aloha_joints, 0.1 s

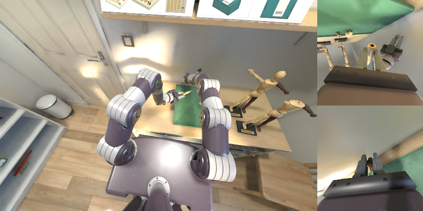R joints -3 70 10 53 -51 -5 -98, 764 -137 106, 76 11 -64, -24 -87 -43, 19. L joints -19 44 35 89 -37 -58 -15, 536 -95 133, 57 -73 -37, 82 45 37, 19. Torso joints 761. Base. Camera 12 10 802, 51 8 -86, 15 -99 0
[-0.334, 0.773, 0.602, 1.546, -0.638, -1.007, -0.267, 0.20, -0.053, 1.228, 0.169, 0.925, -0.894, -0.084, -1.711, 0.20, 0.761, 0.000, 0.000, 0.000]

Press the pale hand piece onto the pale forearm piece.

[-0.283, 0.788, 0.615, 1.595, -0.666, -1.164, 0.107, 0.00, -0.023, 1.246, 0.080, 1.020, -1.042, -0.375, -1.549, 0.00, 0.761, 0.000, 0.000, 0.000]
